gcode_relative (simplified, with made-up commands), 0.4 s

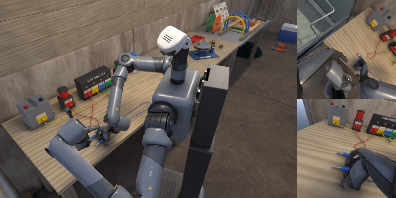R 429 127 3, 20 37 -91, 84 -54 -4, 13, tips 17 26 108, 26 67 109, 6 44 75, -13 40 67. L 363 266 240, -12 -84 -52, -57 -37 73, 48, tips 17 -2 124, 28 -90 125, 6 -44 75, -13 -40 66. Base. Camera -74 740 898, 26 -74 -61, -94 -33 0

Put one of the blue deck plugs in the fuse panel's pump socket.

T1 G91 G1 X-0.6 Y-0.4 Z-3.8 A0.0 B0.0 C0.0 S5.2
T1 M100 (thumb) 0.5 5.2 -0.3
T1 M100 (index) 0.4 -5.5 -0.4
T2 G91 G1 X0.0 Y0.0 Z0.0 A0.0 B0.0 C0.0 S48.6
